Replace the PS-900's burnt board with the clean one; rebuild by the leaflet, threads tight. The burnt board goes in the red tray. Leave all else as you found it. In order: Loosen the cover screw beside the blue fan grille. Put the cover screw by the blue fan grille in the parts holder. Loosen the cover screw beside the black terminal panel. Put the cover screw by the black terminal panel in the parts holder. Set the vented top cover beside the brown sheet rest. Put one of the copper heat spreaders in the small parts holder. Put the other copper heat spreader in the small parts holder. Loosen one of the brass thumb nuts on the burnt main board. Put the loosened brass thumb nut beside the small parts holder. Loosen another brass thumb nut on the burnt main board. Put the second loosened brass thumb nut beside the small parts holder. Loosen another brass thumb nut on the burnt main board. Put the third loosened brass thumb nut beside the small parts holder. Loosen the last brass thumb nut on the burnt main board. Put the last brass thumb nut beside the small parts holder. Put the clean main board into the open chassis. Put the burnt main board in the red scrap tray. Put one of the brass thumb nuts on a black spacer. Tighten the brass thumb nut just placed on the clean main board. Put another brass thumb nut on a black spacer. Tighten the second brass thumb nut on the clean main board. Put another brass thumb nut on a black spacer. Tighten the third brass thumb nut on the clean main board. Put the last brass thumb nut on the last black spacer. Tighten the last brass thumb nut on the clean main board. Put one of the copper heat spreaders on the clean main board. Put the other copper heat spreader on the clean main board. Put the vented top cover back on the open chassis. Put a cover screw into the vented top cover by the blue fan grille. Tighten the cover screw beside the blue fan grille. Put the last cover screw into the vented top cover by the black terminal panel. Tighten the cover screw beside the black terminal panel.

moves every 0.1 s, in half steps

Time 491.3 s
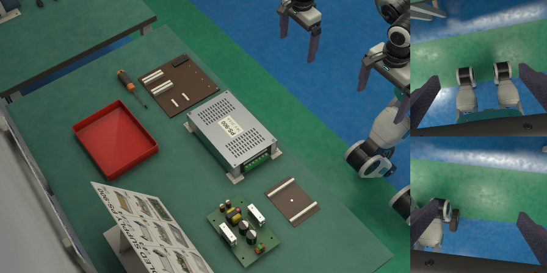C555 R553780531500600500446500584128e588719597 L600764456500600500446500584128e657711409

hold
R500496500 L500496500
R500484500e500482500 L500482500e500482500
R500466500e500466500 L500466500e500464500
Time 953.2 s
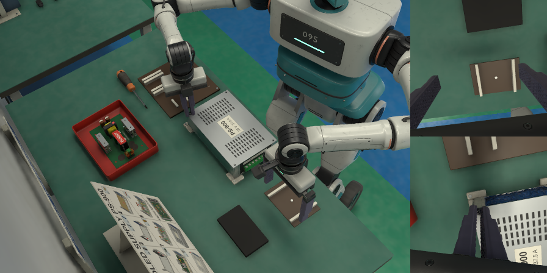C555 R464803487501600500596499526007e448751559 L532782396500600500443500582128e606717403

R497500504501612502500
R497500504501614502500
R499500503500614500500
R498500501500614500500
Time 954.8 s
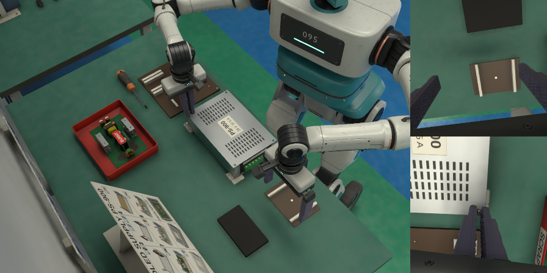C555 R464803487500600500412500452007e449752559 L532782396500600500443500582128e606717403

hold
R499494498500502500511
hold
R499494498498500501500
hold
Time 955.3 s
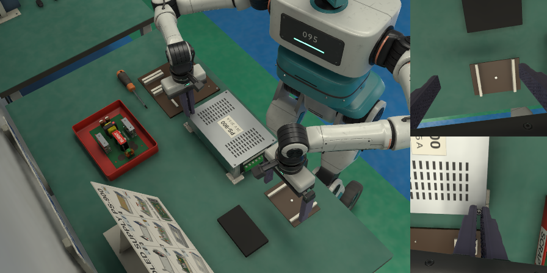C555 R464802487500600500412500452014e449752558 L532782396500600500443500582128e606717403

hold
hold
R501496502
R501484502
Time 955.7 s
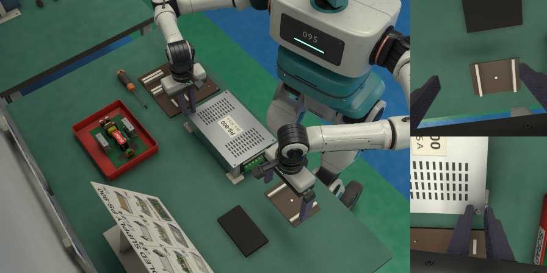C555 R464802487500600500412500452018e448752558 L532782396500600500443500582128e606717403

R499468507500494500500e497480504
R498454519500484500500e496460515
R497460535500458500500e499454534
R495484552500422500500e506470555
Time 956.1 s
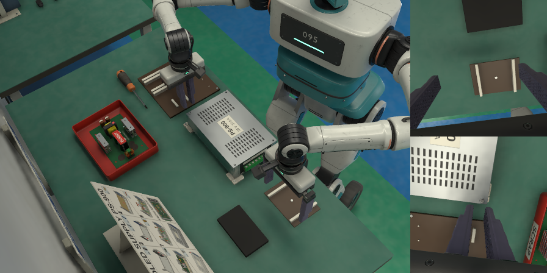C555 R463793491500600500421499439018e448745562 L532782396500600500443500582128e606717403

R495504561502398499500e510490569
R494512564502392499500e515500566
R494514564500390500500e520494571
R494514564500390500500
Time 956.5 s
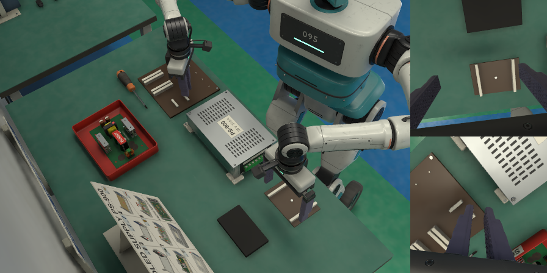C555 R462795505500600500488500401018e451743578 L532782396500600500443500582128e606717403

R494512564500390500500
R494512564502390499500
R496514563502390499500
R493514562500390500500
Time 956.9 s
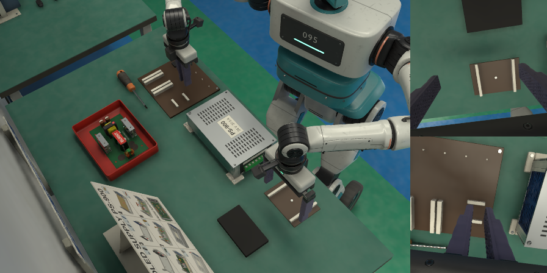C555 R460798519500600500565500424018e457741593 L532782396500600500443500582128e606717403

R493512562500390500500
R494512564500390500500
R494512564500390500500
R494514564500388500500
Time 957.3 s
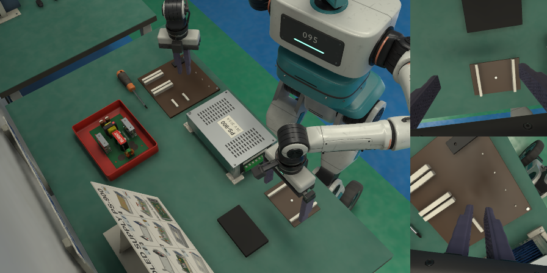C555 R459801532500600500600500496018e468737607 L532782396500600500443500582128e606717403

R493512562500388500500
R494512564500390500500
R496512563500390500500
R496514563501390502500
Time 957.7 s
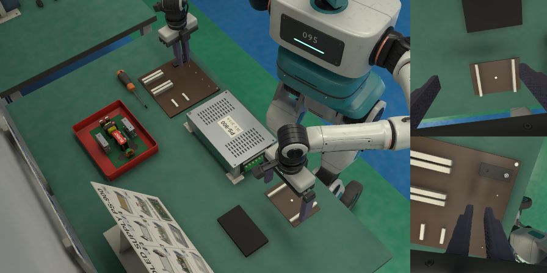C555 R457803544500600499577500564018e480731618 L532782396500600500443500582128e606717403

R494514564503390501500e555486533
R493514562502390499500
R492518555500398500500
R497526547500414500500
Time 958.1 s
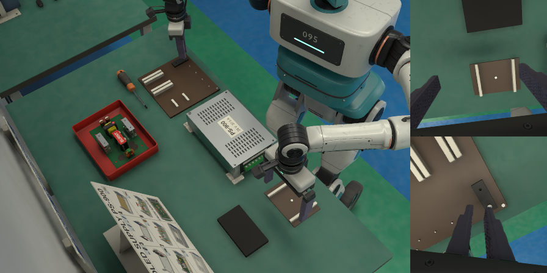C555 R456807558500600500506500600018e492728624 L532782396500600500443500582128e606717403

R497524530503442501500
R497512513503474501500
R499502503
R500500500500500500500
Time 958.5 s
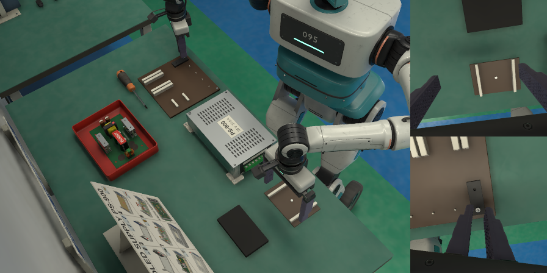C555 R455810563500600500471500596018e494727625 L532782396500600500443500582128e606717403

hold
R500500500
R502506499
R504516500e497506499
R504524500e495510498
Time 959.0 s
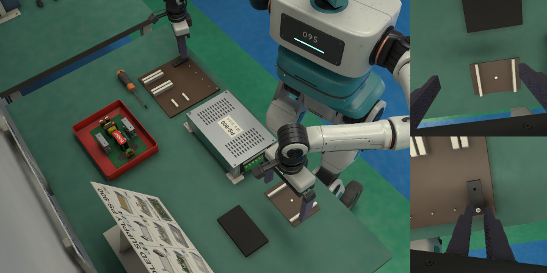C555 R455812563500600500471500596018e494727625 L532782396500600500443500582128e606717403

R499524498e496502500
R499518498e495500498
hold
R500502500
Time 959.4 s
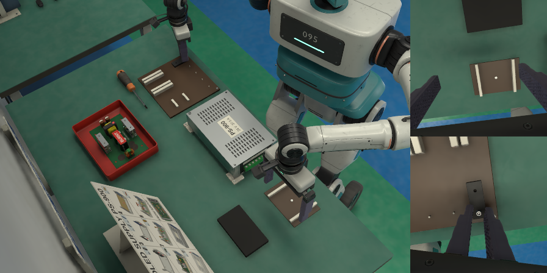C555 R455816563500600500471500596018e493728625 L532782396500600500443500582128e606716403

hold
R500500500500500500482
hold
hold
hold
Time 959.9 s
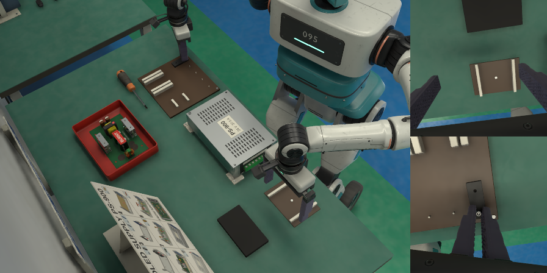C555 R455816563500600500471500596008e493728625 L532782396500600500443500582128e606717403

hold
hold
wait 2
R500488500
R501474497500498500500
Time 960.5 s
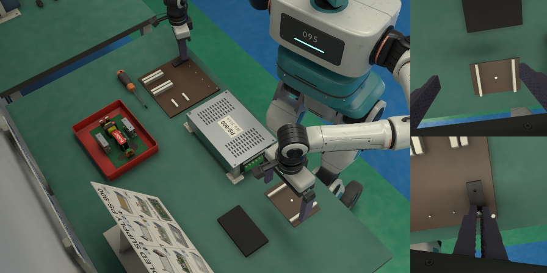C555 R455814563500600500471500596008e493728625 L532782396500600500443500582128e606717403

R504456489500490500500
R508444476500480500500
R518452446500468500500
R527468417500460500500
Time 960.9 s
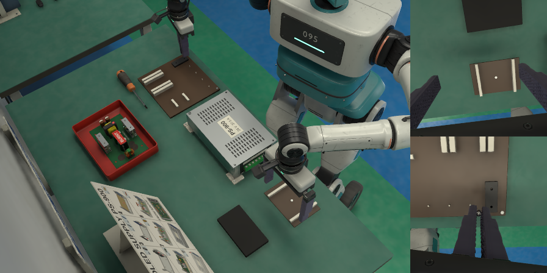C555 R458805557499600500458500591008e491728624 L532782396500600500443500582128e606717403

R532480403502458499500
R535486402501458497500
R538486402499456498500
R540486401497456499500
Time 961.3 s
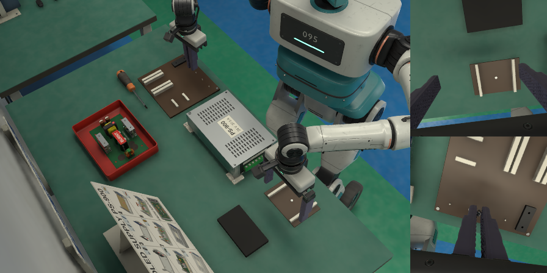C555 R467800533500600501428499569008e471735610 L532782396500600500443500582128e606717403

R543486402497458499500
R544486406500458500500
R547486407500456500500e430530379
R552488407499456498500
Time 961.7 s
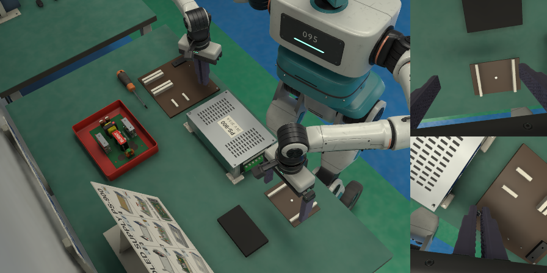C555 R476798515500600501411499546008e454743585 L532782396500600500443500582128e606717403

R555492410499458498500
R559498412499458498500
R562500415498456501500
R567500415498456501500e495490375
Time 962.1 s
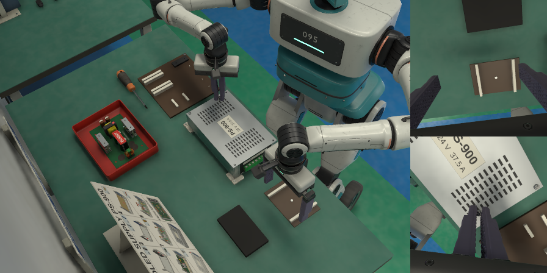C555 R491797494500600501401500510008e448747556 L532782396500600500443500582128e606717403

R569500418497458499500e506482383
R570500422497458499500e513478393
R574500425499456498500e524472392
R574500425499456498500
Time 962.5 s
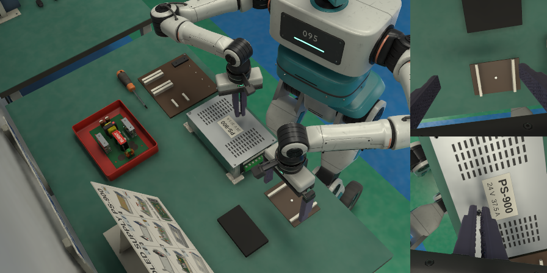C555 R507797477500600501403500478008e451742530 L532782396500600500443500582128e606716403

R575502426497458499500
R574500429497460499500
R569500436497462499500
R562500444497466499500
